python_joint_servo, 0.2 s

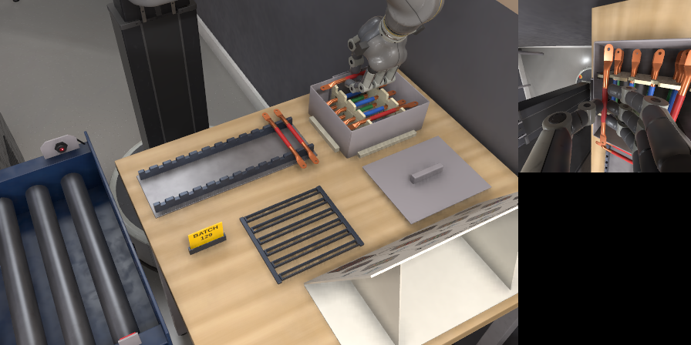R joints -12 52 25 89 -27 76 16, 471 306 954, -44 1 -90, 90 -2 -44, 4, tips 0 -14 175, 30 13 177, 0 13 178, -30 13 177. Torso joints 863. Base. Camera 1222 -352 1714, -58 30 -75, 47 88 -1
arm.servo_j([-0.218, 0.916, 0.433, 1.546, -0.480, 1.321, 0.277])
arm.gripper.move(0.004)
arm.move_thumb(0.000, -0.014, 0.175)
arm.move_index(0.030, 0.013, 0.177)
arm.move_middle(0.000, 0.013, 0.178)
arm.move_ring(-0.030, 0.013, 0.177)
torso.move(0.863)
base.move(0.000, 0.000, 0.000)

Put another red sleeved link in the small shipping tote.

arm.servo_j([-0.219, 0.936, 0.429, 1.546, -0.476, 1.302, 0.280])
arm.gripper.move(0.000)
arm.move_thumb(0.000, 0.000, 0.169)
arm.move_index(0.030, 0.006, 0.175)
arm.move_middle(0.000, 0.005, 0.175)
arm.move_ring(-0.030, 0.006, 0.175)
